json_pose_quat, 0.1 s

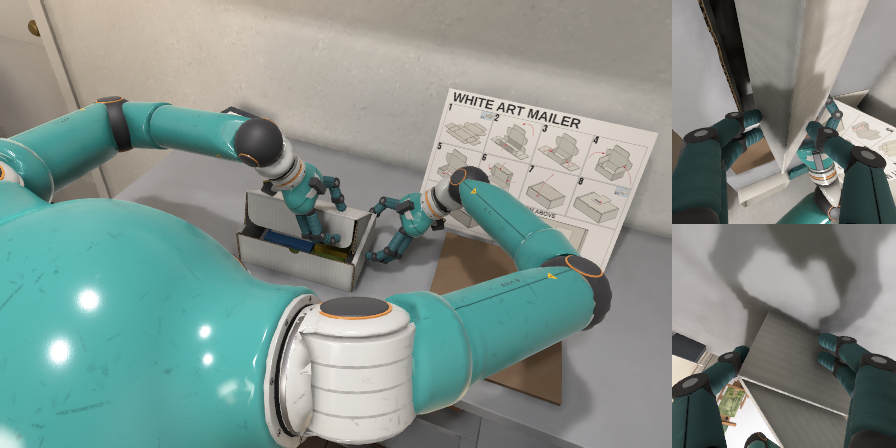R 535 -123 847, -7 67 -74, -83 -45 -33, 75, tips 0 -47 145, 12 45 147, -12 46 146. L 445 -69 940, 40 -40 -83, 91 6 41, 47, tips 0 33 145, 12 -31 146, -12 -31 147. Base. Camera -157 -288 1503, 70 25 -67, 38 -92 5
{"right": {"position": [0.535, -0.123, 0.847], "rotation": [0.303, -0.827, 0.428, 0.201], "gripper": 0.075, "thumb": [0.000, -0.047, 0.145], "index": [0.012, 0.045, 0.147], "middle": [-0.012, 0.046, 0.146]}, "left": {"position": [0.445, -0.069, 0.940], "rotation": [0.295, 0.684, 0.667, 0.002], "gripper": 0.047, "thumb": [0.000, 0.033, 0.145], "index": [0.012, -0.031, 0.146], "middle": [-0.012, -0.031, 0.147]}, "base": [0.000, 0.000, 0.000]}

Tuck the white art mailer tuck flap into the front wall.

{"right": {"position": [0.534, -0.123, 0.847], "rotation": [0.303, -0.828, 0.426, 0.202], "gripper": 0.072, "thumb": [0.000, -0.043, 0.145], "index": [0.012, 0.046, 0.147], "middle": [-0.012, 0.045, 0.147]}, "left": {"position": [0.439, -0.069, 0.922], "rotation": [0.338, 0.684, 0.645, 0.051], "gripper": 0.046, "index": [0.012, -0.029, 0.147]}}
